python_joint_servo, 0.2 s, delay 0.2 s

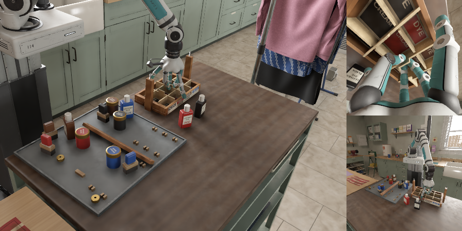R joints -40 51 90 1 38 -52, 511 378 935, 0 2 -100, -2 100 2, 2, tips 0 -8 146, 93 -30 144, 6 7 147, -6 7 147, -95 -31 143. Torso joints 822. Base. Camera 1215 -725 1683, -43 70 -57, 82 57 9
arm.servo_j([-0.692, 0.895, 1.571, 0.019, 0.661, -0.912])
arm.gripper.move(0.002)
arm.move_thumb(0.000, -0.008, 0.146)
arm.move_index(0.093, -0.030, 0.144)
arm.move_middle(0.006, 0.007, 0.147)
arm.move_ring(-0.006, 0.007, 0.147)
arm.move_little(-0.095, -0.031, 0.143)
torso.move(0.822)
base.move(0.000, 0.000, 0.000)

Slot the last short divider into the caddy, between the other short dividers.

arm.servo_j([-0.692, 0.907, 1.565, 0.019, 0.654, -0.911])
arm.gripper.move(0.000)
arm.move_thumb(0.000, -0.005, 0.144)
arm.move_index(0.092, -0.030, 0.144)
arm.move_middle(0.003, 0.003, 0.144)
arm.move_ring(-0.003, 0.004, 0.144)
arm.move_little(-0.097, -0.032, 0.142)
